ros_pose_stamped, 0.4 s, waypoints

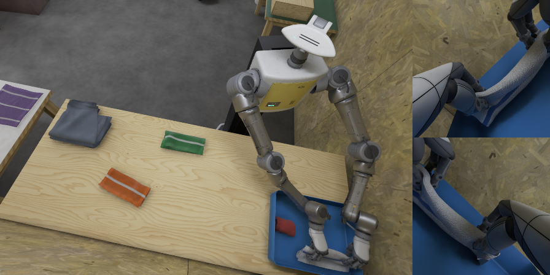R 854 61 63, 50 -17 -85, 85 -9 51, 6, tips 16 34 136, 26 55 136, 6 57 138, -12 54 132. L 913 224 63, 50 -17 -85, -72 47 -51, 0, tips 17 -40 135, 26 -56 136, 7 -56 138, -11 -52 131. Base. Camera 632 -531 1150, -40 13 -90, 16 98 8
right_pose: {position: {x: 0.8539, y: 0.0612, z: 0.0634}, orientation: {x: 0.725, y: 0.632, z: 0.135, w: 0.237}}
right_gripper: {position: 0.0060}
right_thumb: {thumb_x: 0.0157, thumb_y: 0.0342, thumb_z: 0.1355}
right_index: {index_x: 0.0259, index_y: 0.0554, index_z: 0.1361}
right_middle: {middle_x: 0.0064, middle_y: 0.0574, middle_z: 0.1376}
right_ring: {ring_x: -0.0117, ring_y: 0.0537, ring_z: 0.1322}
left_pose: {position: {x: 0.9133, y: 0.2242, z: 0.0631}, orientation: {x: -0.471, y: 0.839, z: -0.205, w: 0.181}}
left_gripper: {position: 0.0000}
left_thumb: {thumb_x: 0.0167, thumb_y: -0.0401, thumb_z: 0.1350}
left_index: {index_x: 0.0256, index_y: -0.0561, index_z: 0.1362}
left_middle: {middle_x: 0.0075, middle_y: -0.0564, middle_z: 0.1375}
left_ring: {ring_x: -0.0113, ring_y: -0.0516, ring_z: 0.1312}
base: {forward: 0.0000, left: 0.0000, turn_left: 0.000}

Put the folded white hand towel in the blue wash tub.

right_pose: {position: {x: 0.8171, y: 0.0712, z: 0.0394}, orientation: {x: 0.731, y: 0.644, z: 0.110, w: 0.195}}
right_gripper: {position: 0.0000}
right_thumb: {thumb_x: 0.0237, thumb_y: 0.0861, thumb_z: 0.1085}
right_index: {index_x: 0.0177, index_y: 0.0269, index_z: 0.1209}
right_middle: {middle_x: 0.0052, middle_y: 0.0387, middle_z: 0.1270}
right_ring: {ring_x: -0.0115, ring_y: 0.0509, ring_z: 0.1310}
left_pose: {position: {x: 0.8767, y: 0.2361, z: 0.0391}, orientation: {x: -0.477, y: 0.850, z: -0.167, w: 0.150}}
left_thumb: {thumb_x: 0.0240, thumb_y: -0.0878, thumb_z: 0.1076}
left_index: {index_x: 0.0181, index_y: -0.0279, index_z: 0.1212}
left_middle: {middle_x: 0.0049, middle_y: -0.0379, middle_z: 0.1271}
left_ring: {ring_x: -0.0113, ring_y: -0.0515, ring_z: 0.1317}
base: {forward: 0.0005, left: 0.0001, turn_left: 0.000}
